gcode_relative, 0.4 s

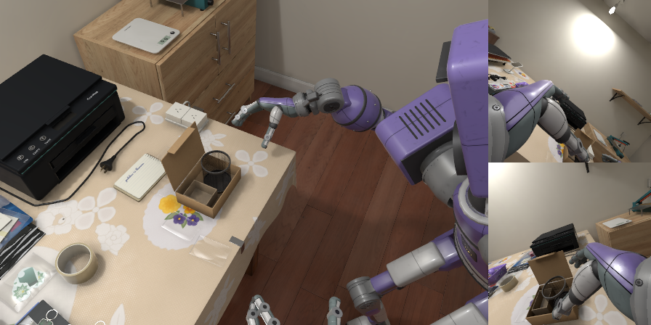R 402 -449 173, 74 35 -57, 47 -88 8, 92, tips 15 -6 125, 21 101 125, 4 100 125, -12 101 122. L 504 76 369, -17 -97 -16, -96 21 -21, 96, tips 15 12 123, 21 -106 124, 4 -106 125, -13 -107 122. Camera 637 247 937, -19 -61 -77, -96 29 0

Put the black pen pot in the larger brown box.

T1 G91 G1 X-22.4 Y-1.5 Z13.1 A0.0 B0.0 C0.0 S92.1
T2 G91 G1 X0.0 Y-0.1 Z0.0
